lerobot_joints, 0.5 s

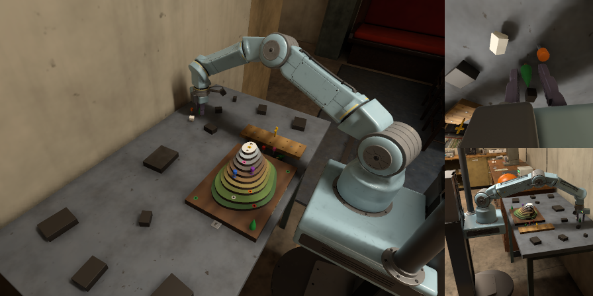R joints 19 67 20 58 -40 69 -79, 726 -127 830, 0 0 -100, 87 -50 0, 30. Torso joints 520. Base. Camera 165 674 1445, 37 -67 -64, -85 -52 5
{"j1.pos": 19.1, "j2.pos": 66.6, "j3.pos": 19.7, "j4.pos": 57.6, "j5.pos": -40.2, "j6.pos": 69.1, "j7.pos": -78.6, "grip.pos": 41, "t1.pos": 519.8, "forward.pos": 0.0, "left.pos": 0.0, "turn_left.pos": 0.0}

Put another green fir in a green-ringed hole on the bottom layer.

{"j1.pos": 19.1, "j2.pos": 67.0, "j3.pos": 19.6, "j4.pos": 57.4, "j5.pos": -40.2, "j6.pos": 68.8, "j7.pos": -78.5, "grip.pos": 0, "t1.pos": 519.8, "forward.pos": 0.0, "left.pos": 0.0, "turn_left.pos": 0.0}
